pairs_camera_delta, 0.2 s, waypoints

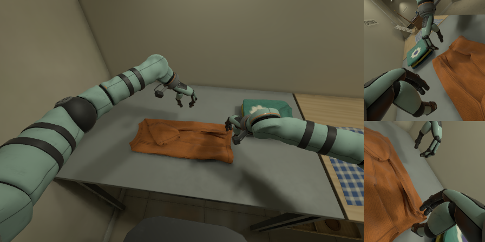R 193 47 633, 2 62 79, -28 -75 60, 28, tips 12 19 105, 18 60 106, 3 60 105. L 17 -68 679, 2 62 78, -100 7 -3, 26, tips 13 -20 104, 18 -59 105, 3 -59 105. Base. Head 8 46. Camera 597, -1 -62 -78

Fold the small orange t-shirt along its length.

R: position x=+3 y=+7 z=-10 rotation rx=-0.7 ry=-4.7 rz=-5.8 grip=-1 thumb thumb_x=+0 thumb_y=-1 thumb_z=+0 index index_x=+0 index_y=+0 index_z=+0 middle middle_x=+0 middle_y=-1 middle_z=+0 | L: position x=+0 y=+0 z=+0 rotation rx=+0.1 ry=+0.1 rz=-0.8 grip=-1 thumb thumb_x=+0 thumb_y=+0 thumb_z=+0 index index_x=+0 index_y=+1 index_z=+0 middle middle_x=+0 middle_y=+0 middle_z=+0 | base forward=+0 left=+0 turn_left=+0.0 | head pan=-0.1 tilt=+0.0
